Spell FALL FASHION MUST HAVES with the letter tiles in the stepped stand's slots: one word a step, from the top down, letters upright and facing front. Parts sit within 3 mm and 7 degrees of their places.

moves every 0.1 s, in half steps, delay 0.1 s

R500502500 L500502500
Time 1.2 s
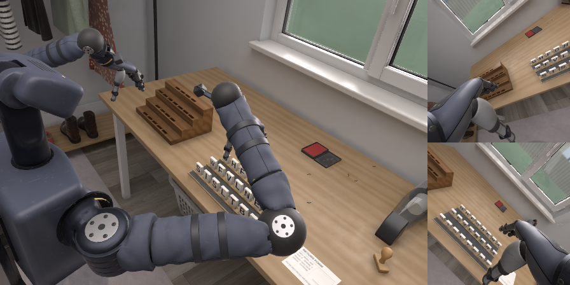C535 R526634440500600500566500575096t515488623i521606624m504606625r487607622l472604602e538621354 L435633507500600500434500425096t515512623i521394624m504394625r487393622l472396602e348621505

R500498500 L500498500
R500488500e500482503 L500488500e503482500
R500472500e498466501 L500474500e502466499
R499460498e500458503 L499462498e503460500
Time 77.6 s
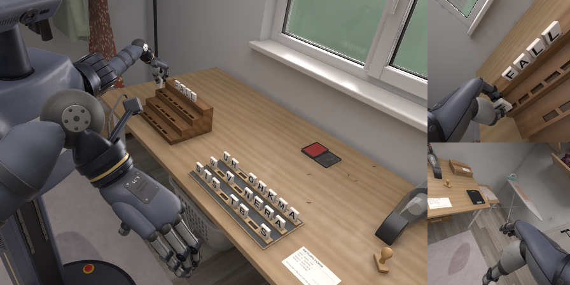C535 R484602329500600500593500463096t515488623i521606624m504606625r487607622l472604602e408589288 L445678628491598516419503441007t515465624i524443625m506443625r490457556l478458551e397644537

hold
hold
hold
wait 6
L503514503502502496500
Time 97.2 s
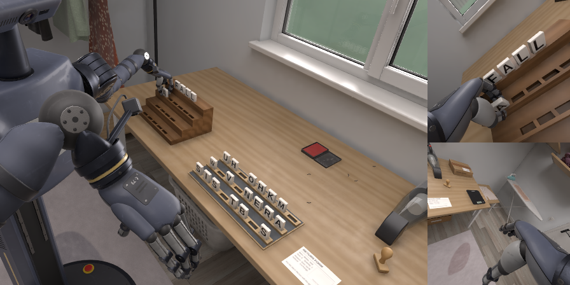C535 R484602329500600500593500463096t515488623i521606624m504606625r487607622l472604602e408589288 L452688621503600501419503441019t515471625i524436626m506437624r490460563l478461558e402649535

L509442495t500501500m500494501r500500502l501500501
L515442478m500499500
L529458453m500504500
L542478433t500502500i500499500m500504500
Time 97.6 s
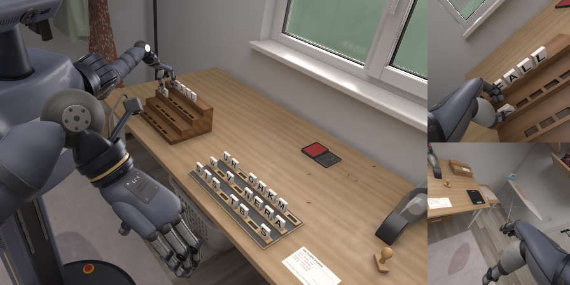C535 R484602329500600500593500463096t515488623i521606624m504606625r487607622l472604602e408589288 L454678619503600501419503442025t515472624i524435626m506429626r490460566l479461559e400647536

L552492420500500500500
L558500413t500501500m500501499
L560504411500500497500
L560504411
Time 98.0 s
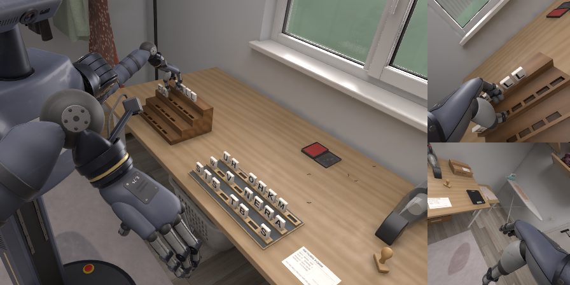C535 R484602329500600500593500463096t515488623i521606624m504606625r487607622l472604602e408589288 L465674603502600502419503441025t515473625i524434626m506433626r490460566l479461559e396653530

L558502410
L558502410500500500500
L560502411
L560502411499500498500
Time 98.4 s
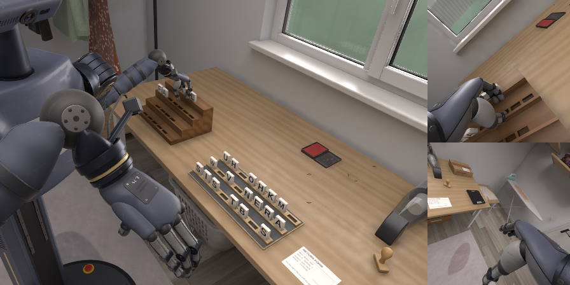C535 R484602329500600500593500463096t515488623i521606624m504606625r487607622l472604602e408589288 L477675583504600503419504441025t515473625i524434626m506433625r490460566l479461559e397659525

L560502411500500497500
L556506409
L550508406
L542512402500500500500
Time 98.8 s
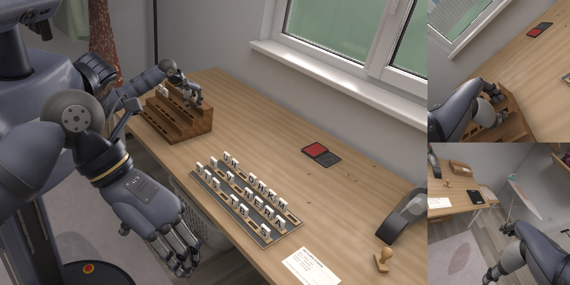C535 R484602329500600500593500463096t515488623i521606624m504606625r487607622l472604602e408589288 L490675563505600503420506441025t515473625i524434626m506433625r490460566l479461559e401664521

L534518401502500499500
L525524400
L518530398
L511534399499500498500
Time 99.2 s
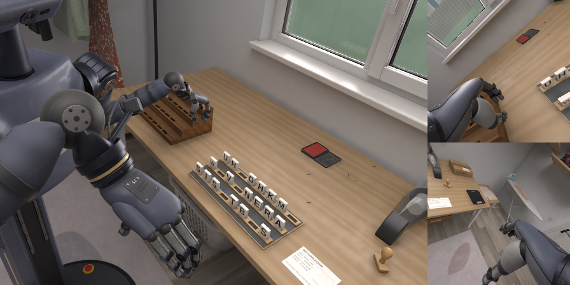C535 R484602329500600500593500463096t515488623i521606624m504606625r487607622l472604602e408589288 L497678542505600504420507441025t515473625i524434626m506433625r490460566l479461559e404669516

L506536398e497522461
L503536398500500500500e497520461
L504536399e500522459
L503538411e500520459
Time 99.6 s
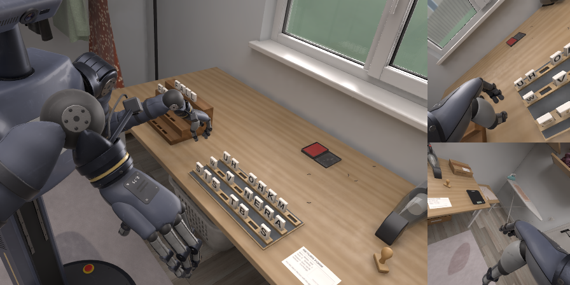C535 R484602329500600500593500463096t515488623i521606624m504606625r487607622l472604602e408589288 L499685520506600505420507441025t515473625i524434626m506433625r490460566l479461559e403674507

L501538428500500500500e498516463
L501536450
L500532472
L500526487
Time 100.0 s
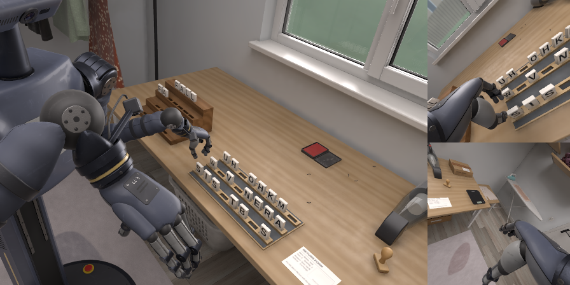C535 R484602329500600500593500463096t515488623i521606624m504606625r487607622l472604602e408589288 L499693504506600505420508440025t515473625i524434626m506433625r490460566l479461559e402678499

L500520497
L501514502
hold
hold
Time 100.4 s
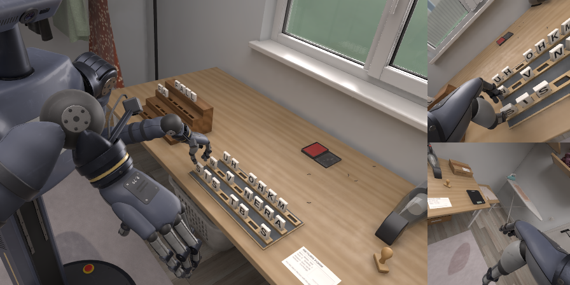C535 R484602329500600500593500463096t515488623i521606624m504606625r487607622l472604602e408589288 L499697502506600505420508440025t515473625i524434626m506433625r490460566l479461559e401678497

hold
L498518501e494492518
L498534501e488486530
L498542501e487490518
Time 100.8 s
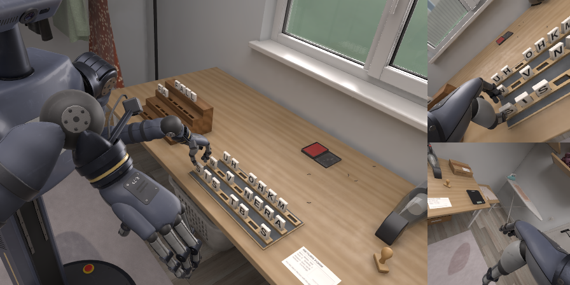C535 R484602329500600500593500463096t515488623i521606624m504606625r487607622l472604602e408589288 L499699502506600505420508441025t515473625i524434626m506433625r490460566l479461559e401678498

L500544500499500498500t500497500i500503500m500503500e488496502
L500536500t500495499i500503499m500501500
L500522500t500498500i500502500m500502500
L500512500t500496499i500502499
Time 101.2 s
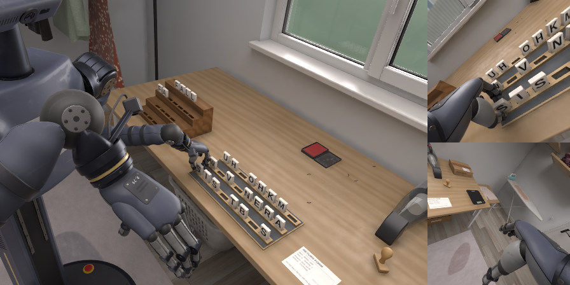C535 R484602329500600500593500463096t515488623i521606624m504606625r487607622l472604602e408589288 L499707502506600504420508441020t515470624i524436625m506435625r490460566l479461559e398676500

Lt501492498i499504499m500504499r500499498l500500498
Lt500499500i500501500m500501500r500499500l500499500
Lt500500501i500502501m500503501r500500501l500500501
Lt499500501i500502501m500503501l500500501
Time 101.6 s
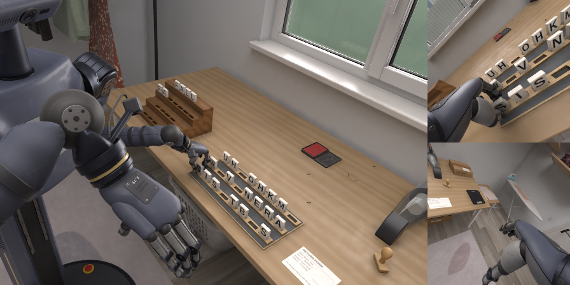C535 R484602329500600500593500463096t515488623i521606624m504606625r487607622l472604602e408589288 L499707502507600504420508441014t515466623i523438625m506437625r490460565l479461559e398676499

Lt500497500i500504500m500505500
Lt500496500i500506500m500506500
Lt500501500i500506500m500505500
Lt500497499i500501499m500501499
